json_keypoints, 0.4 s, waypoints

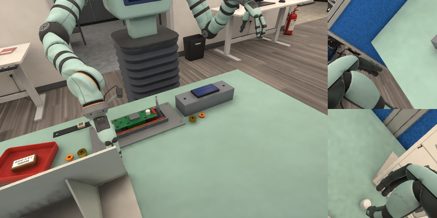R 625 -320 896, 0 1 -100, 100 0 0, 30, tips 13 18 104, 18 60 105, 3 60 105. L 414 328 1054, 0 0 -100, -100 0 0, 81, tips 13 10 103, 18 -89 104, 3 -90 105. Base. Camera 1010 -301 1293, -75 27 -60, 40 91 -9
{"right": {"points": [625.2, -320.3, 1016.3, 600.1, -319.6, 896.4, 649.7, -319.8, 896.3], "thumb": [12.7, 18.0, 104.4], "index": [17.9, 60.1, 105.3], "middle": [3.3, 60.4, 105.1]}, "left": {"points": [413.8, 328.4, 1174.4, 363.2, 328.4, 1054.5, 463.8, 328.4, 1054.3], "thumb": [12.7, 10.3, 103.3], "index": [17.8, -89.0, 104.3], "middle": [3.4, -89.5, 105.3]}, "base": [0.0, 0.0, 0.000]}

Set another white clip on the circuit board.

{"right": {"points": [625.2, -319.0, 983.2, 600.2, -318.6, 863.2, 650.2, -318.8, 863.2], "thumb": [12.6, 17.3, 104.2], "index": [18.0, 60.3, 105.3], "middle": [3.3, 60.3, 104.9]}, "left": {"points": [413.8, 328.5, 1174.4, 363.1, 328.5, 1054.6, 463.7, 328.5, 1054.3]}, "base": [0.1, 0.0, 0.000]}
